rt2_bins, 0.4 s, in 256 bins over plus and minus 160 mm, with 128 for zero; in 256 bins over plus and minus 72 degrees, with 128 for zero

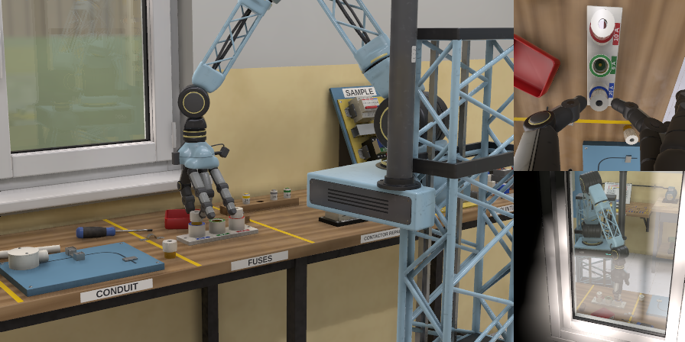R 539 261 87, -1 -1 -100, -99 15 0, 42, tips 0 -34 176, 30 125 157, 0 31 178, -30 123 158. Camera -1004 1473 547, 72 -67 -18, -68 -73 0

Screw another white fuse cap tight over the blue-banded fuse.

0 128 128 122 129 128 197 193 128 131 128 128 128 128 128 127 129 128 128 128
